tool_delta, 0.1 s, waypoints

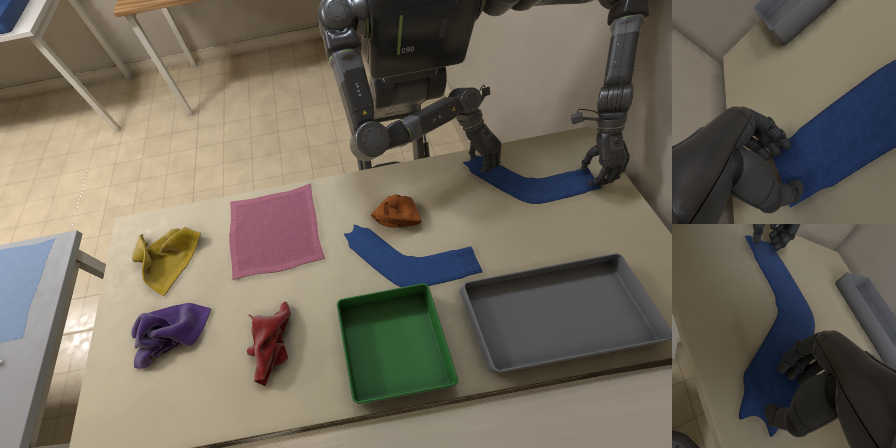R 384 881 713, 0 100 0, 73 0 -68, 39, tips 15 20 124, 21 74 125, 4 74 125, -13 75 122, -28 77 109. L 688 883 631, 0 100 1, -16 -1 99, 39, tips 15 -20 124, 21 -74 125, 4 -74 125, -13 -74 122, -28 -77 109. Base. Camera 910, -9 87 49, 99 10 0

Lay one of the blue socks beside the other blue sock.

R500500504t500500500i500500500m500500500r500500500l500500500 L500500503500500500499t500501500i500500500m500500500r500500500l500499500 B500501500
